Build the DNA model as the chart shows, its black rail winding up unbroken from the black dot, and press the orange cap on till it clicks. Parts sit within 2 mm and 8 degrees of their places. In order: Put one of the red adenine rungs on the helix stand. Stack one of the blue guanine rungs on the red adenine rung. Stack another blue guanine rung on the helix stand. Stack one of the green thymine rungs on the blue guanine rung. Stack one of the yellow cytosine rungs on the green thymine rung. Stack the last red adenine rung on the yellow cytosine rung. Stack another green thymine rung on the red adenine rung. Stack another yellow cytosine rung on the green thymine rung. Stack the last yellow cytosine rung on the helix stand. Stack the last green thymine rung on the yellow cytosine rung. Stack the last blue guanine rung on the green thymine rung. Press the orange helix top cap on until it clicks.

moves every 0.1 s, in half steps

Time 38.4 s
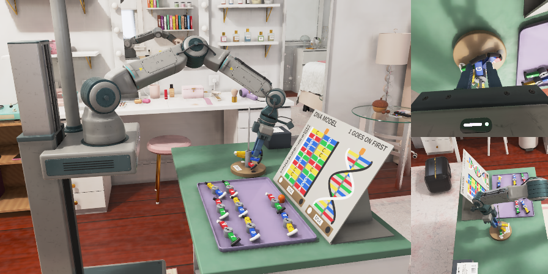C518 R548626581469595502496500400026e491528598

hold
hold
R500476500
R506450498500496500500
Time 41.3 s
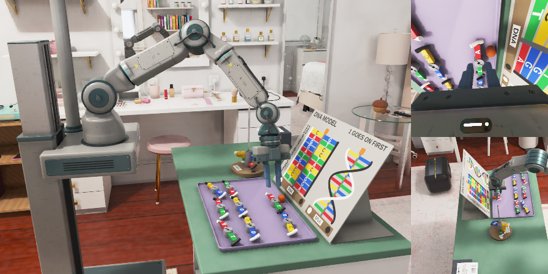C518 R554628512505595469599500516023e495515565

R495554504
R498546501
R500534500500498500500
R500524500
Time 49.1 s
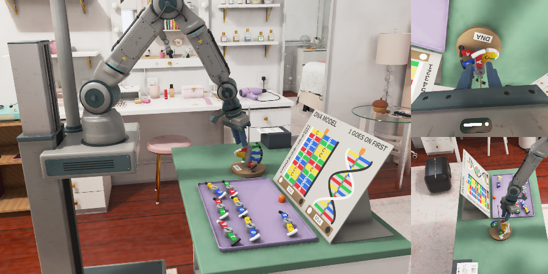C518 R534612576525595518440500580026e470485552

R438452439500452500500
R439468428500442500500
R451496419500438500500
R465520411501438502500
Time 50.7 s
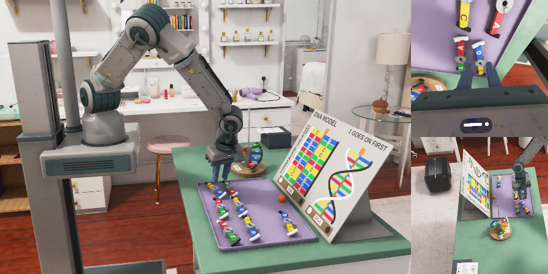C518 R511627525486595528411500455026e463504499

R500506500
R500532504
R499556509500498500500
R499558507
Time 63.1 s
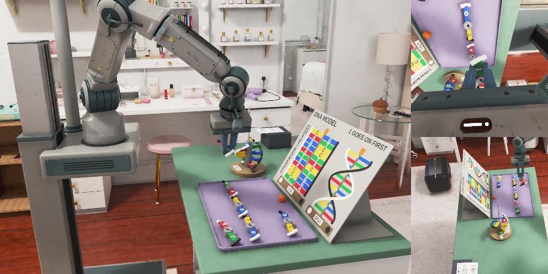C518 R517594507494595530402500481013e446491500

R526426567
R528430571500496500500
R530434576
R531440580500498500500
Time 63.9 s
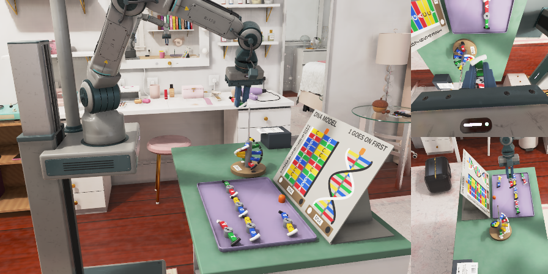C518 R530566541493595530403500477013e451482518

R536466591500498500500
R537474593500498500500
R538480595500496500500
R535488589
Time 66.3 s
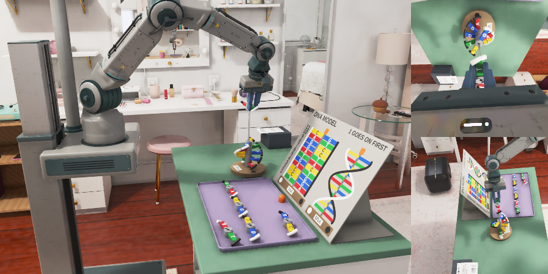C518 R544580575492595530404500473013e472492528

R500550500
R500574500
R500588500
R499596498
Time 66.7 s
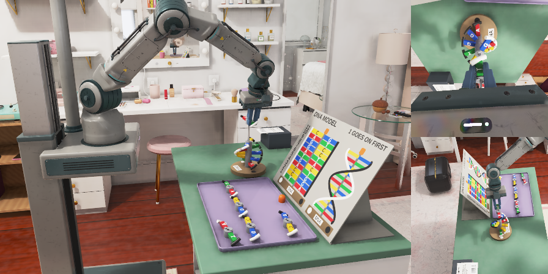C518 R544596575491595530404500473013e477498527

R499594498
R500572500
R500548500
R500530500
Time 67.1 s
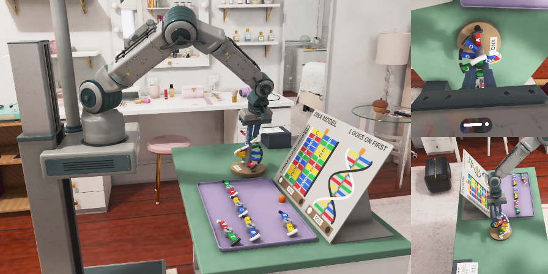C518 R544610575491595530404500473013e483505526

R500518500
R500510500
hold
hold
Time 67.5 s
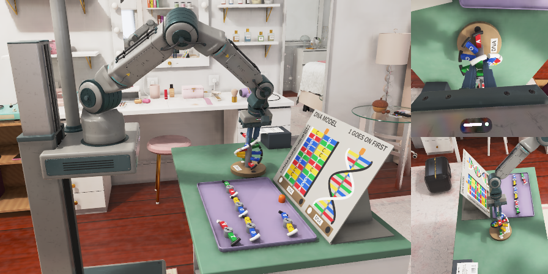C518 R544611575492595530404500473013e484506525

R500502500500500500513
hold
R500500500
hold
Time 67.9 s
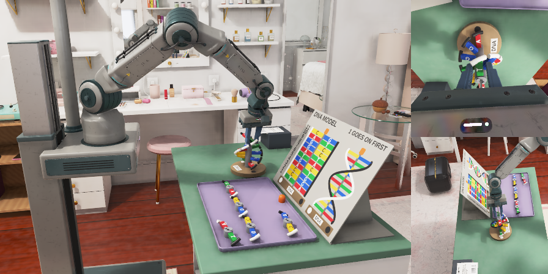C518 R544611575492595530404500473026e484506525

hold
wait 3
R500492500
R500480500
R499470498
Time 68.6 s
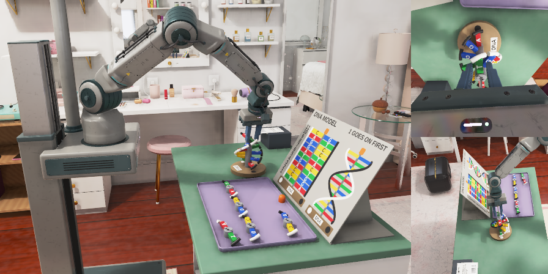C518 R544609575492595530404500473026e483505526

R498466496500502500500e483482496
R498466490500518500500e474472494
R493472483500538500500
R487478475500552500500
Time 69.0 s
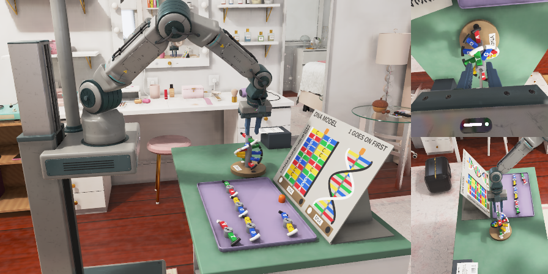C518 R543602573496595531401500487026e478499525

R486486471501560502500
R482492468501564502500
R480498467500564500500
R480502467500562500500
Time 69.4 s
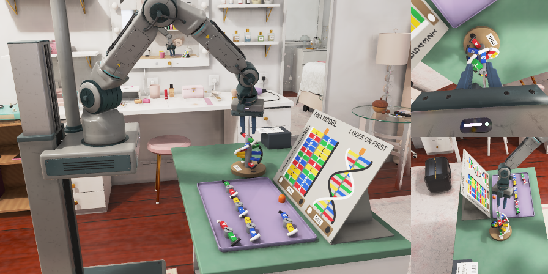C518 R540599567510595530406500533026e468489527

R480506467500562500500
R480510467500564500500
R478512468500564500500
R479516470500562500500
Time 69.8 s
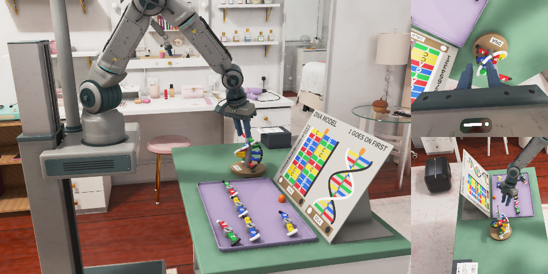C518 R535600560523595522432500573026e462482533

R481518469498562501500
R481522469499564503500
R479524470500564500500
R479526470500564500500
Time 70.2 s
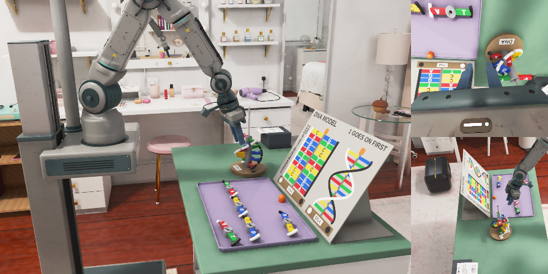C518 R530605553530595509473500596026e460479544

R479526472500564500500
R481530475500564500500
R481534475500564500500
R484534477500564500500
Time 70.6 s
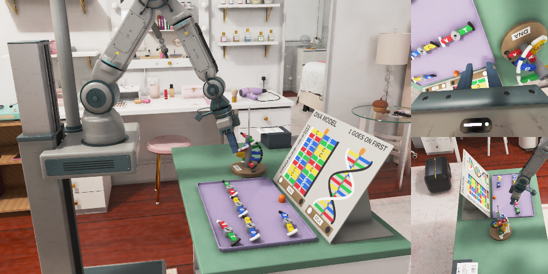C518 R526611547531595494521499598026e463480558

R484534477501564502500
R483536479499562503500
R483538481498562501500
R485540485500564500500
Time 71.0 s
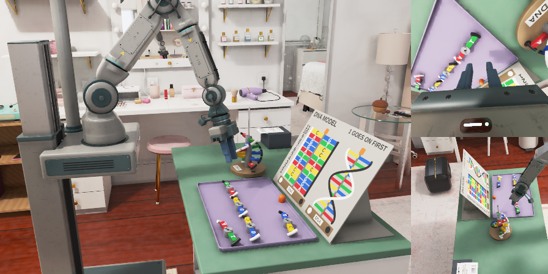C518 R523617543525595482558500581026e469486573

R487540484500564500500
R488538486500564500500
R487534490500562500500
R491526493501552502500
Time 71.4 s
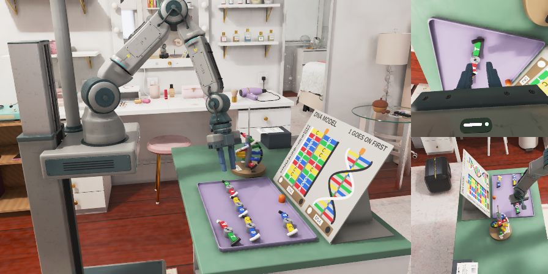C518 R520624540514595472590499544026e475496586

R494520496499540503500
R497512497498522501500
hold
hold
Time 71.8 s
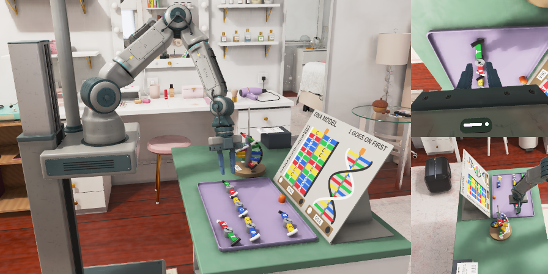C518 R519627539507595469598500521026e477501592

hold
R499526503
R500548504
R501554502
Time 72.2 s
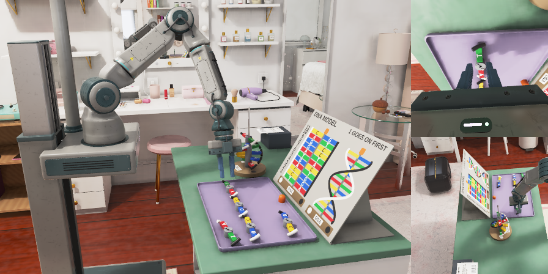C518 R519632539506595469598500521026e480504592

R500544500
R500534500
R500526500
hold
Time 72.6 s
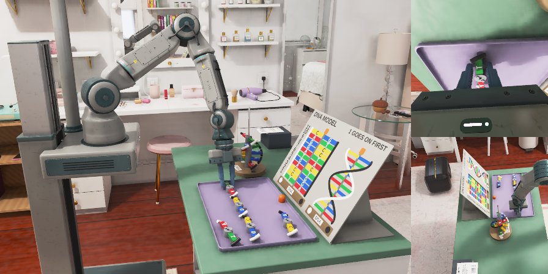C518 R519639539507595469598500521026e484509590

hold
hold
R500504500500500500474
hold
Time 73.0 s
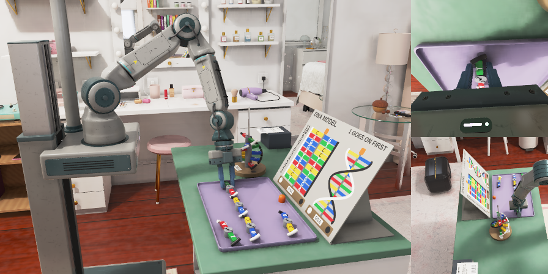C518 R519640539507595469598500521016e484509590

R500502500
hold
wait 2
R500474500
R500444500500498500500
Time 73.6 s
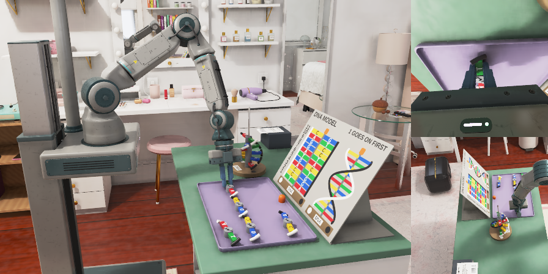C518 R519638539507595469598500522013e483507590

R499418503500494500500
R502402506500488500500
R505394511500482500500
R506396515500480500500
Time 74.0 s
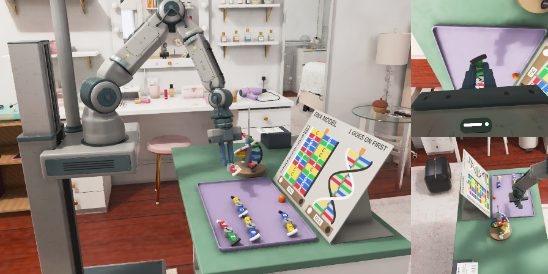C518 R520617541510595470595499530013e470494592

R509398522500478500500
R512398530499478503500
R515400535498478501500
R519404540500478500500
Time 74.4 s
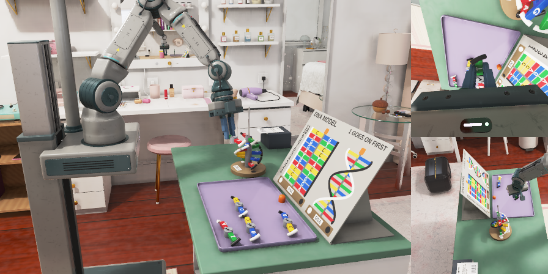C518 R522595547514595472589500545013e453482592

R521408545500478500500
R524410553500480500500
R526414561500480500500
R526420567500478500500e462486498
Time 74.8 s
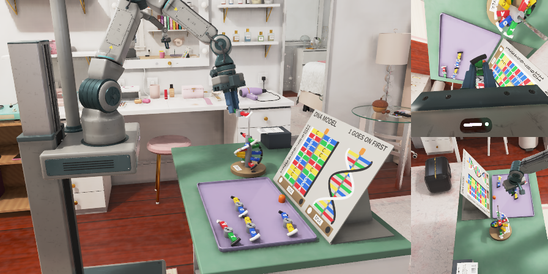C518 R526577557518595475582500557013e441475590

R531428574500478500500
R532440582500478500500
R534456581500478500500
R530472576500478500500
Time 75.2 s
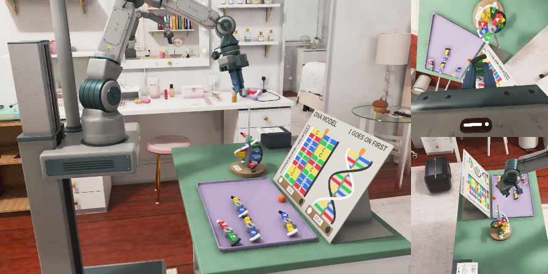C518 R534561575522595478570500571013e438475592

R524488563500482500500
R519498546500486500500
R512500523
R503502507
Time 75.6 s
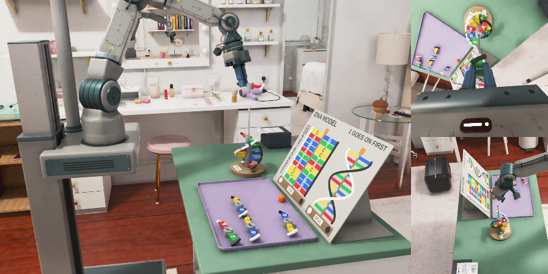C518 R538559586524595480563500578013e440477594

hold
hold
R500530500
R498558501
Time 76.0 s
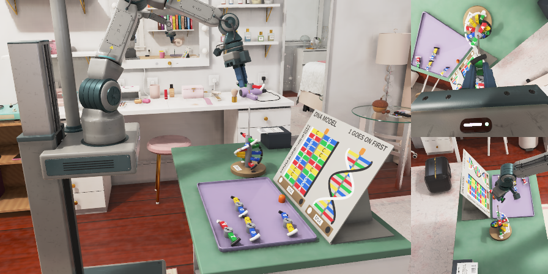C518 R538561586524595481563500578013e440477595

R498570501
R497568499
R497554499
R500538500
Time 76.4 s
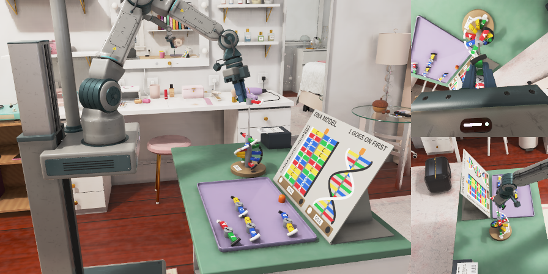C518 R537575586524595480563500578013e444480598

R500528500
R500522500
hold
hold
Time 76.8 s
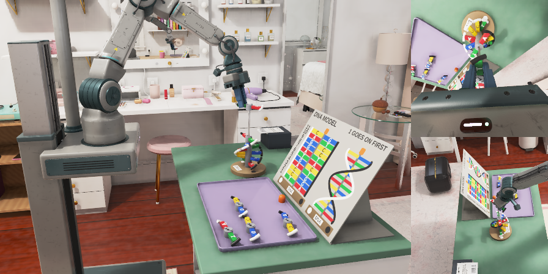C518 R537579586524595480563500578013e445482599

R499502498
hold
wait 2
R500520500
R500540500
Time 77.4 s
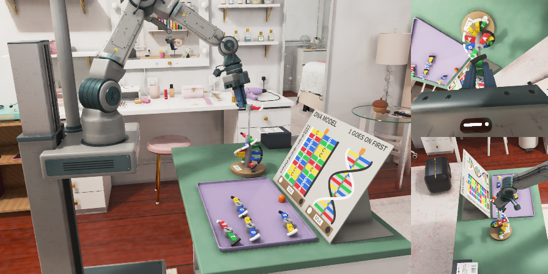C518 R537579586524595481562500578013e446482600

R500560500
R500572500
R500578500
R499576498
